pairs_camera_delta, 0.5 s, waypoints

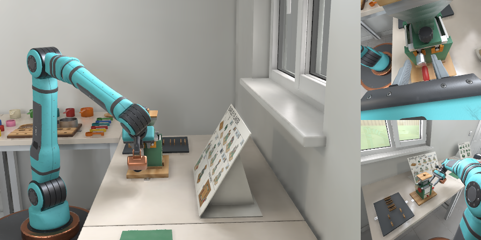R -150 95 1590, 0 44 90, 100 -3 1, 47. Camera 586, -2 -97 -24

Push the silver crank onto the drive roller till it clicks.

position x=+0 y=-46 z=-69 rotation rx=-0.4 ry=+0.1 rz=+0.4 grip=+13
